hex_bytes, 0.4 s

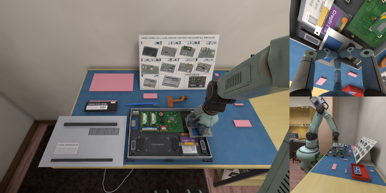R 248 602 293, 1 100 0, -3 0 100, 10, tips 0 -9 131, 13 7 132, -13 7 132. Base. Head 0 52. Camera 648, 0 79 62, 100 0 0

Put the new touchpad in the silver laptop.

BE871F801803804829FFF800800800800800800800800800800800800800800
